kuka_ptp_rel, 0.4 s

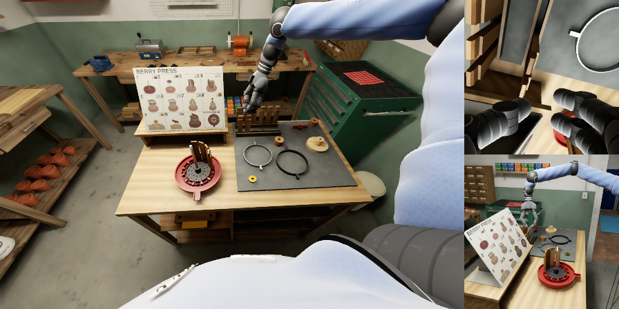R joints 112 44 -114 96 -65 31 -40, 801 -221 1084, -8 36 -93, -99 -12 4, 23, tips 0 -23 177, 15 22 178, -15 22 178. Torso joints 728. Base. Head -10 50. Camera 133 -21 1539, 63 -11 -77, -18 -98 0

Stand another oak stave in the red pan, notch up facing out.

PTP_REL {A1 -5.28, A2 2.49, A3 -0.24, A4 0.97, A5 5.13, A6 -7.33, A7 8.81}
GRIP(22.9)
